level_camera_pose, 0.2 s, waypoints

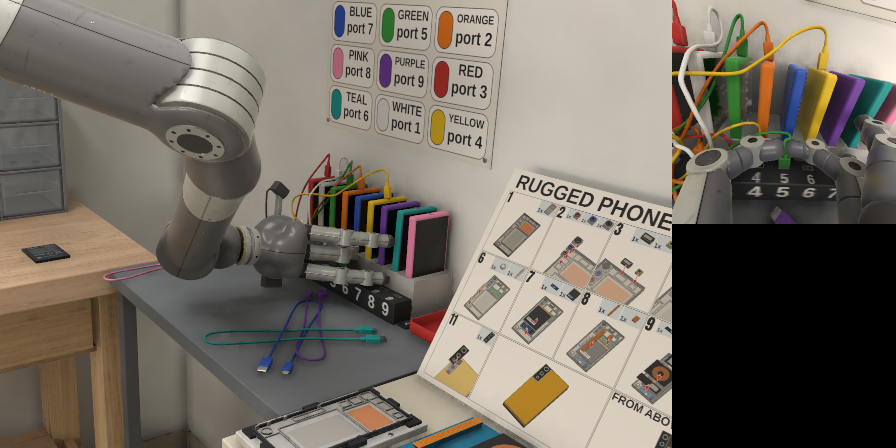R 35 402 1201, 85 16 51, 53 -11 -84, 0, tips 0 -12 155, 30 99 174, 0 9 158, -30 94 176. Base. Camera 473, 1 29 96, 100 -4 0
R509600550585516551553489416000t500500500i500500500m500500500r500500500 B500500500

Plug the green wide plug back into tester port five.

R511603551583517553555488417000t500506498i500495503m500489494
